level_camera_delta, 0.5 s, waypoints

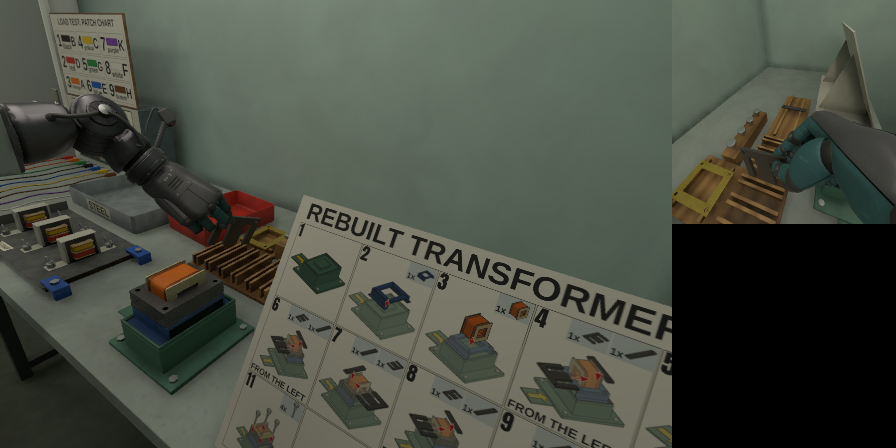R -184 266 558, 24 80 55, 85 10 -52, 0, tips 17 41 122, 23 58 122, 7 53 123, -8 28 68, -16 30 59. Base. Camera 402, 3 42 91, 100 -8 0

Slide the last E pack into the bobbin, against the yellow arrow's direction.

R534449418545498548500t502525487i498491497m497486493r500499497l500500498 B500500500
